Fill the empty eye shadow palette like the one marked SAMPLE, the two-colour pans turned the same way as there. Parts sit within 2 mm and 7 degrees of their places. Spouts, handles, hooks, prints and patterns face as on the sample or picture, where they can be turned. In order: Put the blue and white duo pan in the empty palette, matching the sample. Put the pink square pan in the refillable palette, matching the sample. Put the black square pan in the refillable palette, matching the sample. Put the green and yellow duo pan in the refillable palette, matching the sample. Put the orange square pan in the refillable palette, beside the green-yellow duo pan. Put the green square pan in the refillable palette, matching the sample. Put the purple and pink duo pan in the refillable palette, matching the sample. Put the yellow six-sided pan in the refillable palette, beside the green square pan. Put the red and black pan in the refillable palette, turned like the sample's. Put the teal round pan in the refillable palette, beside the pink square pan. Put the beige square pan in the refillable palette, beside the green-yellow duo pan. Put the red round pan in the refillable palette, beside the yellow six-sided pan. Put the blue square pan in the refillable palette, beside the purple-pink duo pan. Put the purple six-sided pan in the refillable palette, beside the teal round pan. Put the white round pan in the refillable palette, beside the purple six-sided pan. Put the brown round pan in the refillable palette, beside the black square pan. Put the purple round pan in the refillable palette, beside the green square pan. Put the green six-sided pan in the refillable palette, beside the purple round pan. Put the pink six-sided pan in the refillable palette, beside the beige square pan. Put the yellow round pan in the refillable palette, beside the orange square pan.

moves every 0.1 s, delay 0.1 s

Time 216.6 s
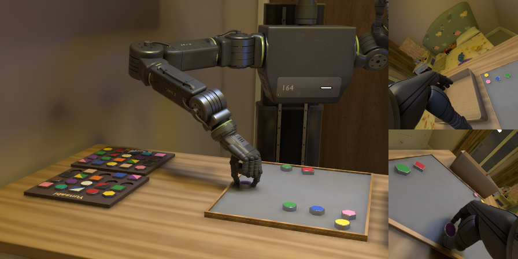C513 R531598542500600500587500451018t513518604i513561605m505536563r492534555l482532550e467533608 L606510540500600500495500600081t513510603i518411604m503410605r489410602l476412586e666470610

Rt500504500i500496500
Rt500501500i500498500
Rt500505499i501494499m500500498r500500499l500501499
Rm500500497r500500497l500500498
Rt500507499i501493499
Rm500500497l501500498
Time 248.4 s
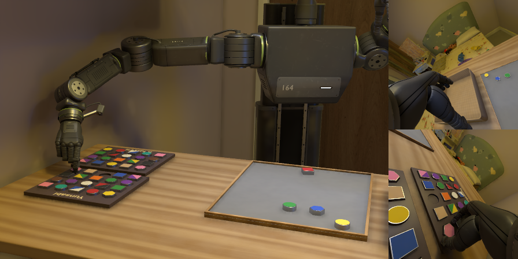C513 R425598567500600500515500401021t514516605i512562606m506537556r491535549l482534545e457532650 L606510540500600500495500600081t513510603i518411604m503410605r489410602l476412586e666471610

R502485501t499499500i500502500m500500502r500500502l500500501
R506481499i501501499m500499504l500498502
R512480495m500500504l500499502
R523484489t499499500m500500504r500500502
R535489482l501500501
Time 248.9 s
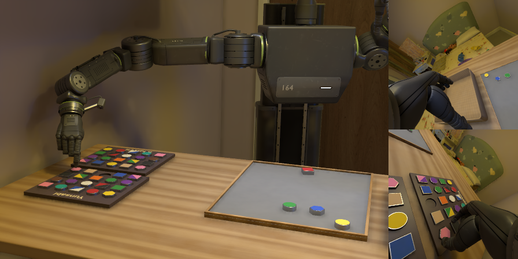C513 R427592566500600500515500401022t513515605i513564605m506537560r491535551l481533547e457531652 L606510540500600500495500600081t513510603i518411604m503410605r489410602l476412586e666471610

R547494476500499500500r500500502l501500501
R556496470l500500501
R561498468r500500502l500500501
R563498467m500500501l500500501
R564499467l500500501
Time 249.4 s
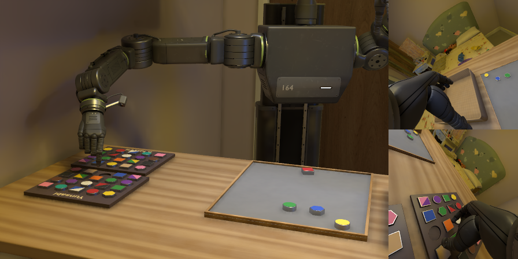C513 R447590555499600501515501401023t513515605i513564605m506537562r491535554l482533548e457530648 L606510540500600500495500600081t513510603i518411604m503410605r489410602l476412586e666471610

R564498466r500499501l500500501
R564499466
R564498466499499499500l501500501
R564499467
R564499467e509500456 Le499500499
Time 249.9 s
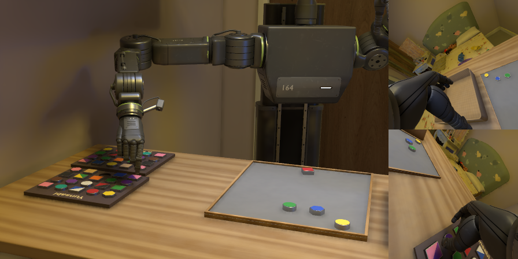C513 R472590541500600500516500401023t513515605i513564605m506537562r491534555l482533550e458531634 L606510540500600500495500600081t513510603i518411604m503410605r489410602l476412586e666471610

R564499466
R563498466
R563498466
R564498467
R564498467
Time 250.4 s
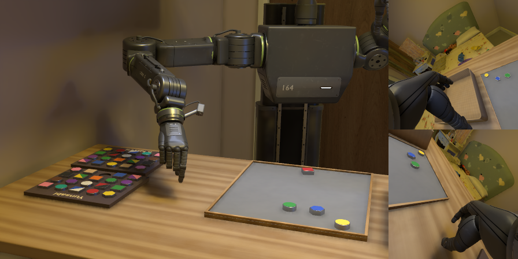C513 R498590526500600500517500401023t513515605i513564605m506537563r491534555l482533550e464530614 L606510540500600500495500600081t513510603i518411604m503410605r489410602l476412586e666470610

R564499467499499500500e530499449
R564499467
R563499466
R563498466
R564499466
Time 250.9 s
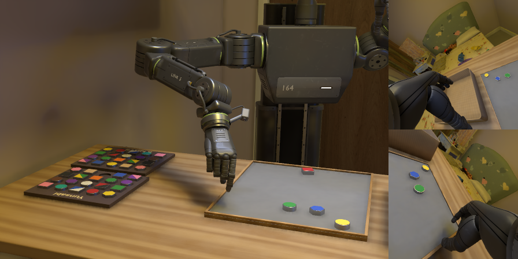C513 R523590512500600500517500402023t513515605i513564605m506537563r491534555l482533550e478531594 L606510540500600500495500600081t513510603i518411604m503410605r489410602l476412586e666470610

R564499467
R564499467e557502458
R564498467
R563499467499499500500
R561500468
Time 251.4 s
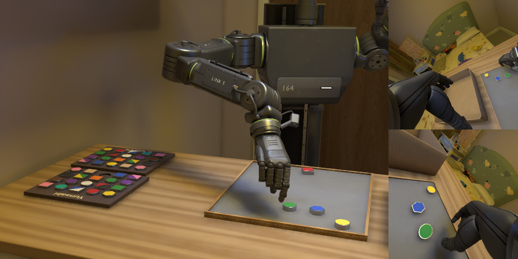C513 R549590498500600501518501402023t513515605i513564605m506537563r491534555l482533550e500532577 L606510540500600500495500600081t513510603i518411604m503410605r489410602l476412586e666471610

R558502470
R550506474
R541509479
R528510486
R517510492
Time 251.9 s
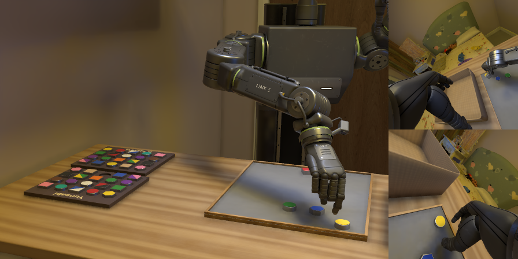C513 R570592486500600501518500402023t513515605i513564605m506537563r491534555l482533550e524536570 L606510540500600500495500600081t513510603i518411604m503410605r489410602l476412586e666471610

R508507496
hold
R500502500
hold
hold
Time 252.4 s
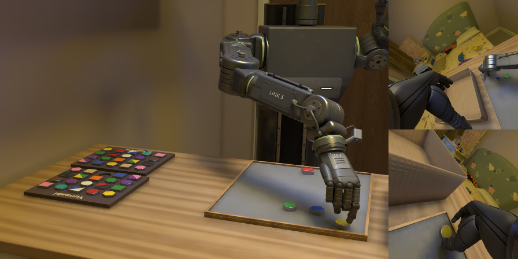C513 R573595484500600500518500402023t513515605i513564605m506537563r491534555l482533550e528538570 L606510540500600500495500600081t513510603i518411604m503410605r489410602l476412586e666471610

hold
R500503501
R500507501t500503500i500498500
R500509501t500504500i500497500m500500499
R500508501t500507499i500495500m500500497r500500498l500500498
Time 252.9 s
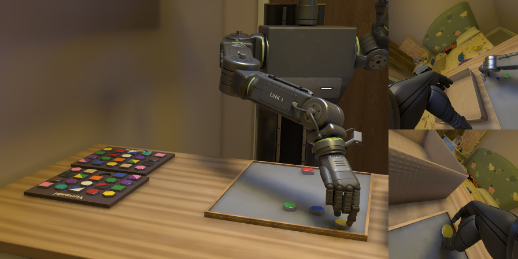C513 R573596484500600500518500402020t513517605i513562605m506537562r491534555l482533550e529539570 L606510540500600500495500600081t513510603i518411604m503410605r489410602l476412586e666471610

Rt500501500i500499500m499500500r501500500l500499500
Rt500499500r500500501l500500501
Rt500497500r500500501
Rt500502500i500498500m500500501
Rt500504500i500496500
hold
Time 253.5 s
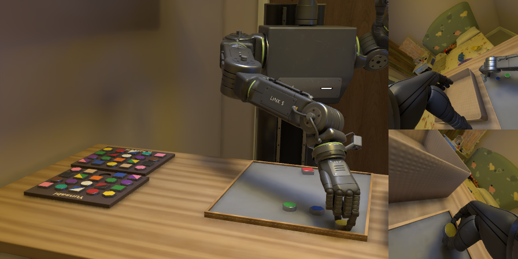C513 R573598484500600500518500402017t513519604i513560605m505537562r492534556l482533550e529540570 L606510540500600500495500600081t513510603i518411604m503410605r489410602l476412586e666471610

Rt499500500i500501500
Rt500504499i500496499m500500499r500500499l500500499
Rm500500497r500500497l500500498
Rt500505499i500495499
R500499502m500500497l501500498
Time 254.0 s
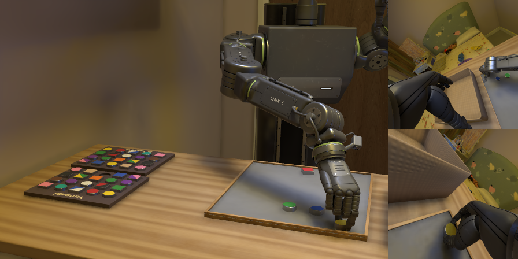C513 R573598484500600500518500402015t512521604i513559605m505537560r492534553l482533548e529540570 L606510540500600500495500600081t513510603i518411604m503410605r489410602l476412586e666471610

Rm500500497r500500498l501500498
hold
Ri501495499m500500498r500501498l500500498
Rt501505499
Rl500501499
R500496502
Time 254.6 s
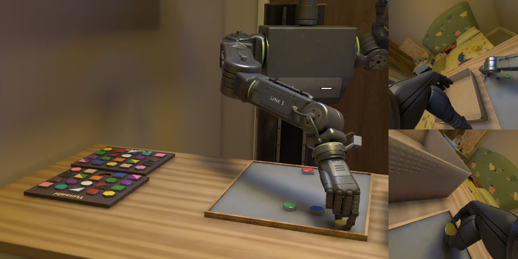C513 R573598484500600500518500402014t513521604i513559605m505537556r492535551l482533546e529540570 L606510540500600500495500600081t513510603i518411604m503410605r489410602l476412586e666471610

R500491502
R497485503e495490499
R492481506
R483481511
R472483518
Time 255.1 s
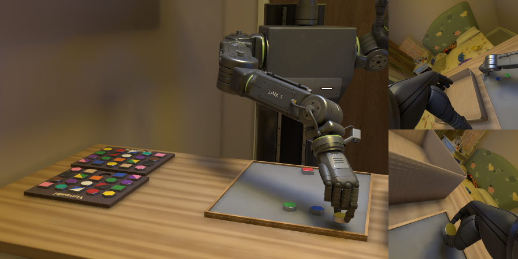C513 R571593485500600499518499402014t513521604i513559605m505537556r492535550l482534546e524536570 L606510540500600500495500600081t513510603i518411604m503410605r489410602l476412586e666471610

R460487525
R449492531
R441496536501500500500e433491524
R437498538e435492528
R437499539e439493532
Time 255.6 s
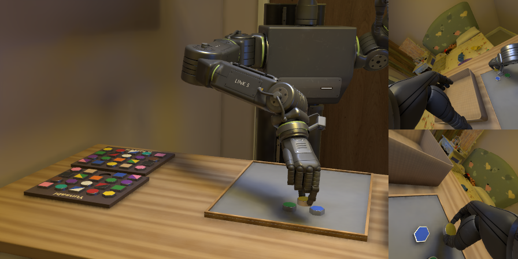C513 R551589497500600499518499402014t513521604i513559605m505537556r492535550l482534546e499532578 L606510540500600500495500600081t513510603i518411604m503410605r489410602l476412586e666470610

R437500539
R437500539
R437500539501501500500
R437500539
R437499539
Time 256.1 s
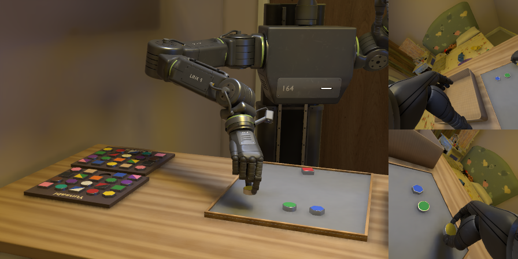C513 R526590512500600499517499402014t513521604i513559605m505537556r492535550l482534546e477531595 L606510540500600500495500600081t513510603i518411604m503410605r489410602l476412586e666471610

R437500539e462497550
R437500539
R437500538
R437499538
R437499538
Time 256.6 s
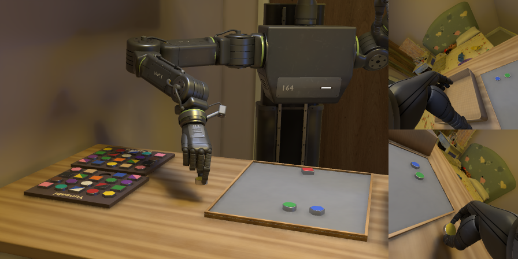C513 R498590529500600500517500402014t513521604i513559605m505537556r492535550l482534546e463530617 L606510540500600500495500600081t513510603i518411604m503410605r489410602l476412586e666470610

R438499538
R438499538
R438499538
R438499538
R438499538
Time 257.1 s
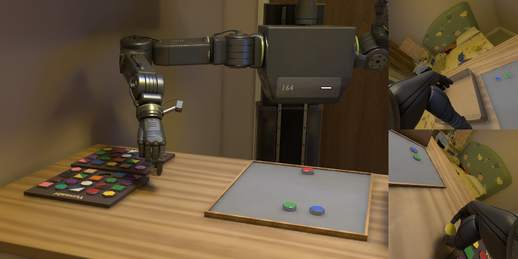C513 R475590543500600500517500402014t513521604i513559605m505537556r492535550l482534546e457530638 L606510540500600500495500600081t513510603i518411604m503410605r489410602l476412586e666471610

R439499538
R441499536
R447501533e501503526
R455505528500501501500e502505520
R466509521
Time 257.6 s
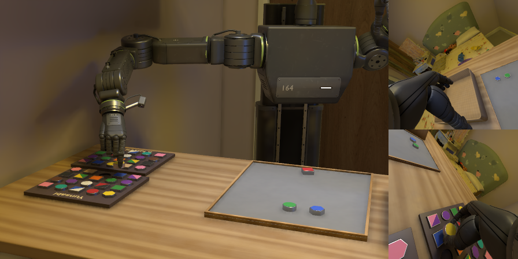C513 R452590557500600500517500401014t513521604i513559605m505537556r492535550l482534546e457531651 L606510540500600500495500600081t513510603i518411604m503410605r489410602l476412586e666471610

R477510515
R487509509
R495507505t499505499m500500499r500501499l500500499
R499505502
R500503501500500500500
